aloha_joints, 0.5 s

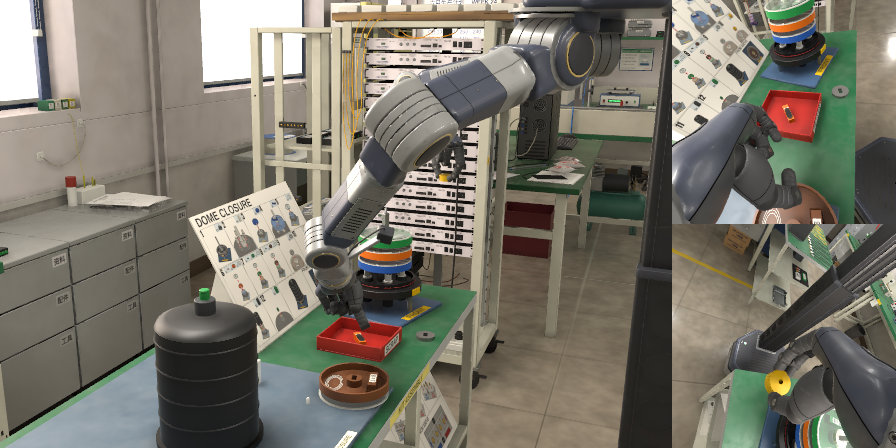R joints 54 86 -105 66 111 -107 -149, 410 -363 287, 0 0 -100, -95 32 0, 24, tips 15 25 124, 24 63 125, 6 64 125, -10 43 56, -22 42 51. L joints 62 71 -133 77 -37 35 109, 382 208 110, -29 -23 -93, -61 80 0, 22, tips 16 -21 107, 17 -73 108, 6 -44 74, -10 -40 66, -21 -39 59. Torso joints 771. Base. Camera -111 1341 611, 42 -87 -25, -90 -44 0
[1.089, 1.237, -2.326, 1.341, -0.654, 0.604, 1.899, 0.23, 0.016, -0.021, 0.107, 0.017, -0.073, 0.108, 0.006, -0.044, 0.074, -0.010, -0.040, 0.066, -0.021, -0.039, 0.059, 0.945, 1.500, -1.829, 1.147, 1.938, -1.866, -2.603, 0.25, 0.015, 0.025, 0.124, 0.024, 0.063, 0.125, 0.006, 0.064, 0.125, -0.010, 0.043, 0.056, -0.022, 0.042, 0.051, 0.771, 0.000, 0.000, 0.000]

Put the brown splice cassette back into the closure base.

[1.242, 1.095, -2.331, 1.098, -0.625, 0.733, 1.690, 0.24, 0.016, -0.021, 0.107, 0.016, -0.074, 0.108, 0.006, -0.044, 0.073, -0.010, -0.040, 0.066, -0.021, -0.039, 0.059, 0.942, 1.500, -1.830, 1.143, 1.937, -1.867, -2.605, 0.09, 0.017, 0.042, 0.120, 0.022, 0.053, 0.121, 0.006, 0.058, 0.123, -0.011, 0.043, 0.056, -0.021, 0.042, 0.051, 0.771, 0.000, 0.000, 0.000]
